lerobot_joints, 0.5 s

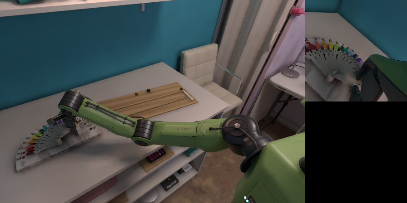R joints 55 36 66 -101 38, 599 -522 57, -5 7 -100, 44 -89 -9, 6, tips 17 31 107, 18 62 108, 6 43 74, -10 40 66. Torso joints 555. Base. Camera 443 68 659, -26 -72 -64, -95 30 4
{"j1.pos": 55.0, "j2.pos": 35.5, "j3.pos": 66.2, "j4.pos": -100.6, "j5.pos": 37.6, "grip.pos": 6, "thumb_x.pos": 17.5, "thumb_y.pos": 31.4, "thumb_z.pos": 106.8, "index_x.pos": 17.9, "index_y.pos": 61.9, "index_z.pos": 107.7, "middle_x.pos": 5.9, "middle_y.pos": 43.0, "middle_z.pos": 73.7, "ring_x.pos": -9.8, "ring_y.pos": 40.4, "ring_z.pos": 65.7, "t1.pos": 555.4, "forward.pos": 0.0, "left.pos": 0.0, "turn_left.pos": 0.0}

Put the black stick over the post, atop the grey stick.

{"j1.pos": 53.5, "j2.pos": 39.7, "j3.pos": 69.2, "j4.pos": -95.9, "j5.pos": 36.3, "grip.pos": 6, "thumb_x.pos": 17.5, "thumb_y.pos": 31.3, "thumb_z.pos": 106.8, "index_x.pos": 17.8, "index_y.pos": 61.9, "index_z.pos": 107.6, "middle_x.pos": 5.8, "middle_y.pos": 43.1, "middle_z.pos": 73.9, "ring_x.pos": -9.8, "ring_y.pos": 40.4, "ring_z.pos": 65.8, "t1.pos": 555.4, "forward.pos": -0.2, "left.pos": 0.0, "turn_left.pos": 0.0}
